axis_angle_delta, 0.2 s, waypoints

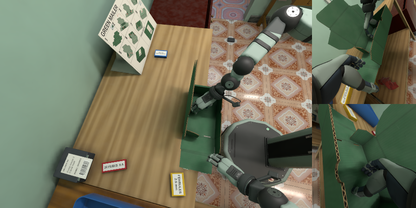R 563 -6 814, 1 1 -100, 81 58 1, 49, tips 11 6 104, 17 67 105, 3 69 105, -11 71 103. L 471 231 858, 13 -7 -99, -82 56 -15, 68, tips 13 0 105, 18 -81 106, 3 -81 105, -10 -82 102. Base. Camera 671 290 1510, 16 -37 -92, -97 -23 -7

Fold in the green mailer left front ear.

right position: -0.2 -0.2 -1.4; rotation: -0.80 0.53 0.28 0.4; gripper: 4.8; thumb: 0.2 0.4 0.1; index: 0.0 0.2 0.0; middle: 0.0 0.1 0.0; ring: 0.0 0.1 0.0
left position: -2.7 0.7 -2.3; rotation: -0.41 -0.58 0.70 8.5; gripper: 7.1; thumb: 0.0 0.3 -0.1; index: 0.0 -0.1 -0.1; middle: 0.0 -0.1 0.0; ring: 0.0 0.0 0.0
base: 0.0 0.0 0.0
